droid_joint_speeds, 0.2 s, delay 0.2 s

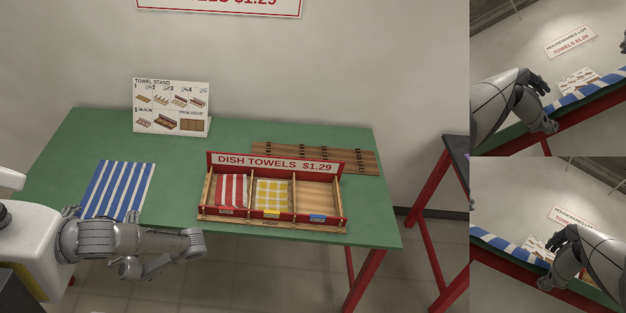R joints 31 43 -107 94 -78 -95 139, 456 -143 5, 88 21 -42, 43 0 90, 69, tips 12 8 134, 25 93 135, 7 94 135, -11 94 131. L joints 33 37 -109 93 -75 -98 135, 456 101 4, 88 -21 -42, -43 0 -90, 69, tips 12 -8 134, 25 -93 135, 7 -93 135, -11 -95 131. Torso joints 762. Base. Camera -464 -684 1363, 71 7 -70, 11 -99 1

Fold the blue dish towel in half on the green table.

[-0.01, 0.00, 0.00, 0.01, -0.03, -0.02, -0.01, 0.44, 0.001, 0.008, 0.000, 0.000, -0.013, 0.000, 0.000, -0.013, 0.000, 0.000, -0.013, 0.000, 0.00, 0.01, 0.00, 0.02, -0.01, 0.00, -0.01, 0.44, 0.001, -0.008, 0.000, 0.000, 0.013, 0.000, 0.000, 0.013, 0.000, 0.000, 0.013, 0.000, 0.000, 0.000, 0.000, 0.00]
